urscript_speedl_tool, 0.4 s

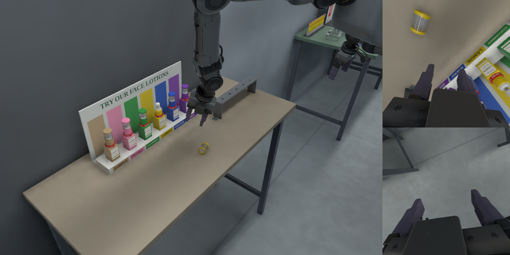R 696 678 1322, -2 98 20, 79 -11 61, 94. L 11 691 961, -25 95 20, -95 -28 14, 47. Base. Camera 1611, 0 60 80, 100 0 0

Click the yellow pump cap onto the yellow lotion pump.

speedl(in_tool([0.000, 0.000, 0.000, 0.00, 0.00, 0.00]), a=5) # right
rq_move(0) # right
speedl(in_tool([0.075, -0.099, 0.017, 0.45, 0.95, 0.58]), a=5) # left
rq_move(127) # left
set_base([0.000, 0.000, 0.000])
